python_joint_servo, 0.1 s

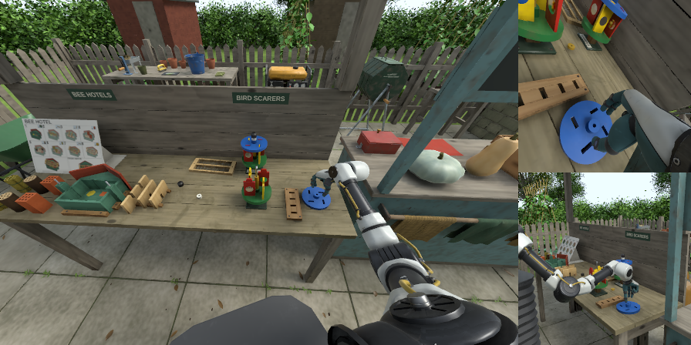R joints 20 39 82 48 -67 -17, 519 -468 70, -1 0 -100, 98 18 0, 52, tips 15 13 125, 24 80 126, 6 80 125, -10 40 66, -21 39 59. Torso joints 381. Base. Camera 80 -30 689, 70 -22 -68, -30 -95 0
arm.servo_j([0.341, 0.685, 1.425, 0.836, -1.161, -0.294])
arm.gripper.move(0.052)
arm.move_thumb(0.015, 0.013, 0.125)
arm.move_index(0.024, 0.080, 0.126)
arm.move_middle(0.006, 0.080, 0.125)
arm.move_ring(-0.010, 0.040, 0.066)
arm.move_little(-0.021, 0.039, 0.059)
torso.move(0.381)
base.move(0.000, 0.000, 0.000)

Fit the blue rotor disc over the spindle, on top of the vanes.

arm.servo_j([0.337, 0.678, 1.416, 0.830, -1.146, -0.298])
arm.gripper.move(0.050)
arm.move_thumb(0.015, 0.016, 0.125)
arm.move_index(0.024, 0.078, 0.126)
arm.move_middle(0.006, 0.078, 0.125)
arm.move_ring(-0.010, 0.040, 0.065)
